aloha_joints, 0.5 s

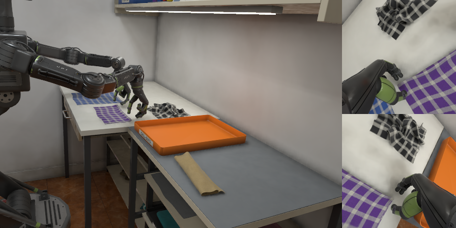R joints 69 19 -64 63 57 -90 39, 577 -125 844, -46 -1 -89, 89 -2 -46, 34, tips 15 22 124, 23 72 126, 6 72 126, -10 41 65, -21 39 59. L joints 75 23 -79 67 69 -83 42, 568 129 840, -46 1 -89, -89 0 46, 34, tips 15 -22 125, 24 -72 125, 6 -72 125, -10 -40 65, -22 -39 60. Torso joints 385. Base. Camera 107 -1506 1318, 42 85 -30, 90 -42 7
[1.316, 0.401, -1.374, 1.162, 1.196, -1.440, 0.739, 0.36, 0.015, -0.022, 0.125, 0.024, -0.072, 0.125, 0.006, -0.072, 0.125, -0.010, -0.040, 0.065, -0.022, -0.039, 0.060, 1.204, 0.327, -1.118, 1.106, 0.987, -1.566, 0.677, 0.36, 0.015, 0.022, 0.124, 0.023, 0.072, 0.126, 0.006, 0.072, 0.126, -0.010, 0.041, 0.065, -0.021, 0.039, 0.059, 0.385, 0.000, 0.000, 0.000]

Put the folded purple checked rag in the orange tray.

[1.306, 0.556, -1.371, 1.494, 0.998, -1.282, 0.846, 0.36, 0.015, -0.022, 0.125, 0.024, -0.072, 0.126, 0.006, -0.072, 0.125, -0.010, -0.041, 0.066, -0.021, -0.039, 0.059, 1.165, 0.490, -1.137, 1.480, 0.856, -1.421, 0.774, 0.36, 0.015, 0.022, 0.124, 0.024, 0.072, 0.125, 0.006, 0.072, 0.125, -0.010, 0.041, 0.066, -0.021, 0.039, 0.059, 0.385, 0.000, 0.000, 0.000]
